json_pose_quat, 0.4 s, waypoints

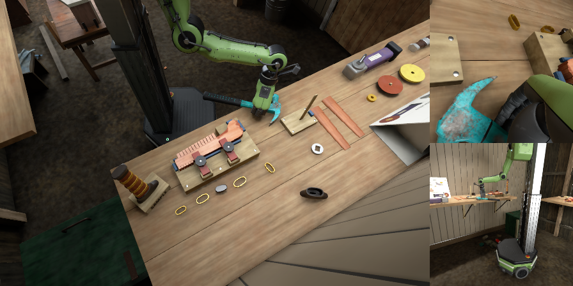R 425 -348 845, 4 32 -95, -31 -90 -32, 23, tips 15 29 123, 21 67 125, 4 67 125, -12 65 122. Base. Camera 223 -876 1623, 1 43 -90, 100 -3 -1
{"arm": {"position": [0.425, -0.348, 0.845], "rotation": [0.162, -0.974, 0.158, 0.003], "gripper": 0.023, "thumb": [0.015, 0.029, 0.123], "index": [0.021, 0.067, 0.125], "middle": [0.004, 0.067, 0.125], "ring": [-0.012, 0.065, 0.122]}, "base": [0.000, 0.000, 0.000]}

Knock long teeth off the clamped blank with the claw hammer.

{"arm": {"position": [0.415, -0.354, 0.842], "rotation": [0.148, -0.958, 0.246, 0.018], "gripper": 0.010, "thumb": [0.016, 0.032, 0.123], "index": [0.021, 0.064, 0.125], "middle": [0.004, 0.067, 0.124], "ring": [-0.012, 0.064, 0.122]}, "base": [0.000, 0.000, -0.001]}
